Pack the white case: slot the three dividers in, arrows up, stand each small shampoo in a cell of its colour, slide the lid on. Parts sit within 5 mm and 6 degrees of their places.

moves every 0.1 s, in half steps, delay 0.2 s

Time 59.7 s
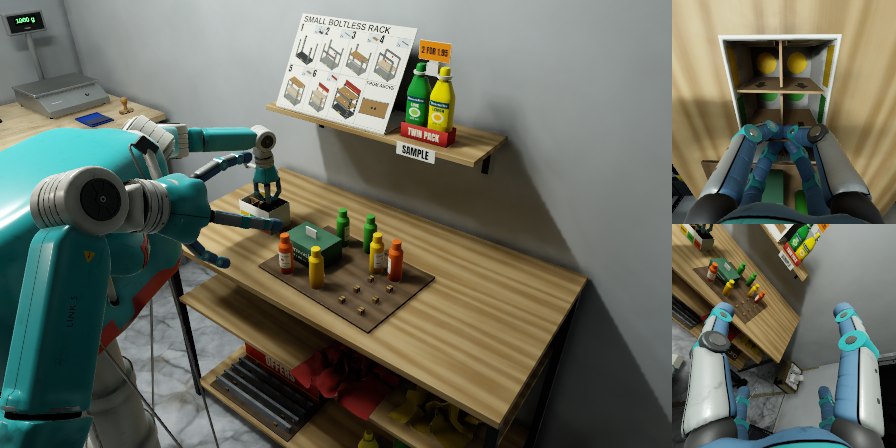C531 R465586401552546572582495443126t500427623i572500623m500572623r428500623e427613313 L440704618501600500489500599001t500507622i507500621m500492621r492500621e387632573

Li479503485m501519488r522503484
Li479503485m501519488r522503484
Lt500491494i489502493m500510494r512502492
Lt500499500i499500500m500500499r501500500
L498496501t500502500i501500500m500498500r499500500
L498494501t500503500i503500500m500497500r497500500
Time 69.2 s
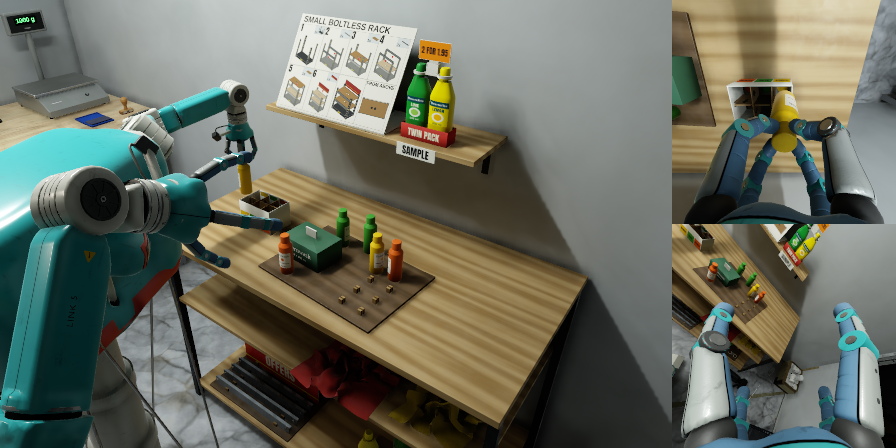C531 R465586401552546572582495443126t500427623i572500623m500572623r428500623e427613313 L422670625500600500401500489019t500516622i516500622m500484622r483500622e373623572

L502524499t500481489i470500479
L500520500
L500518500
L500518500
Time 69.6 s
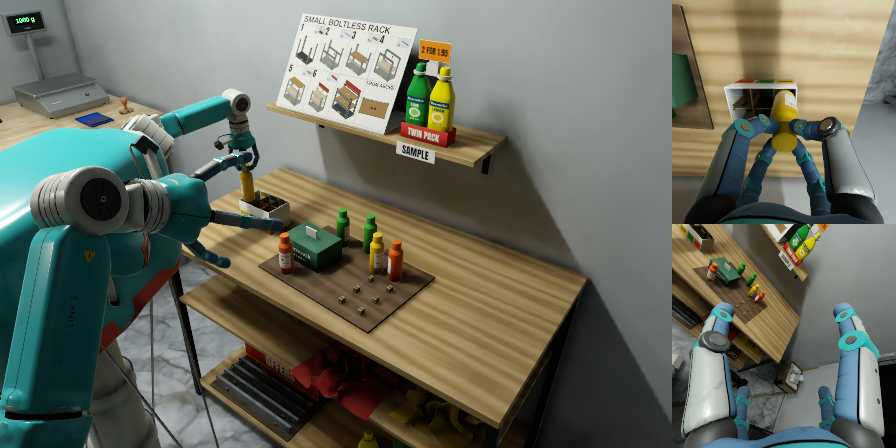C531 R465586401552546572582495443126t500427623i572500623m500572623r428500623e427613313 L423677624501600500401501488019t500516622i516500622m500484622r483500622e373627571

L500522500
L499536498
L499550498
L500556500
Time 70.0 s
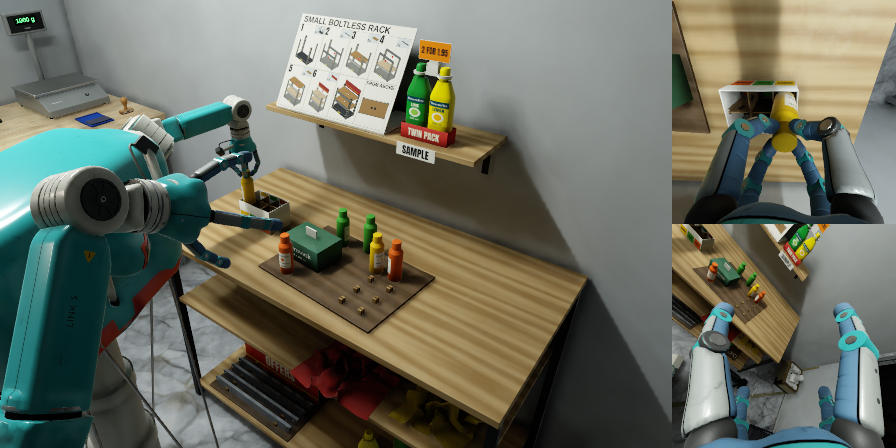C531 R465586401552546572582495443126t500427623i572500623m500572623r428500623e427613313 L423684624501600500401501488019t500516622i516500622m500484622r483500622e374630570

L501552502
L500540500t500482489i471501480r528501481
L502524499
L499510498
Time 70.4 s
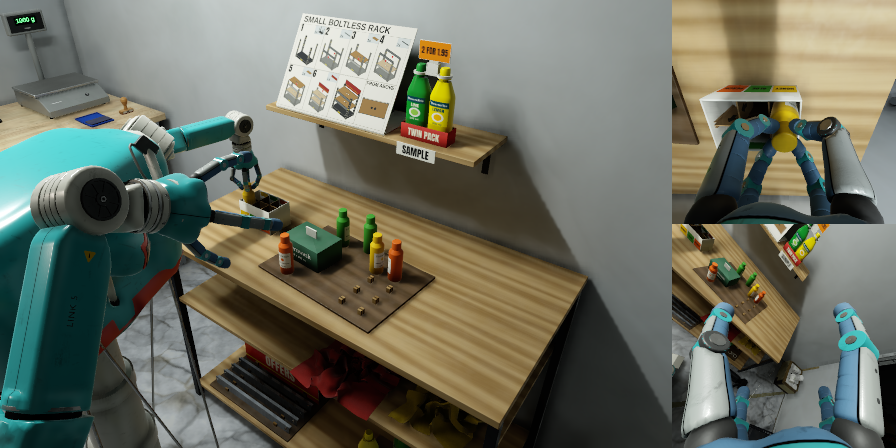C531 R465586401552546572582495443126t500427623i572500623m500572623r428500623e427613313 L423695624501600500401501488019t500516622i516500622m500484622r483500622e376635569

hold
Lt500481489i470501479r529501481
hold
Lt500485492i476500485m500525485r523501486
L498500501t500495498i491500496m500509496r508500496
